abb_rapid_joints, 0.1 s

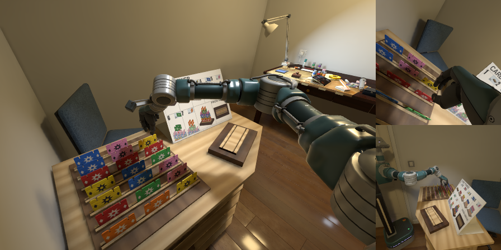R joints 82 73 -82 96 57 -69 57, 580 -425 150, -1 -1 -100, 88 -48 0, 16, tips 15 31 124, 24 62 125, 6 62 126, -10 40 66, -21 39 59. Torso joints 661. Base. Camera 253 30 544, 29 -78 -56, -93 -36 2
MoveAbsJ [82.1,73.1,-82.5,95.6,57.1,-68.5,56.9], vmax, fine, tool0;
g_MoveTo 16.3;
Set_thumb [15.2,31.0,124.3];
Set_index [23.6,62.1,125.5];
Set_middle [5.9,62.3,125.5];
Set_ring [-10.1,40.3,65.7];
Set_little [-21.1,38.7,59.2];
Set_torso [661.0];
Set_base [0.0,0.0,0.0];

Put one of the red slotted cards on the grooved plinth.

MoveAbsJ [81.6,73.2,-82.6,95.5,56.8,-67.9,57.1], vmax, fine, tool0;
g_MoveTo 16.4;
Set_thumb [15.0,31.4,124.0];
Set_index [23.6,61.8,125.0];
Set_middle [6.0,62.6,125.6];
Set_ring [-10.2,40.6,66.0];
Set_little [-20.8,38.8,59.2];
Set_base [0.0,0.3,0.0];
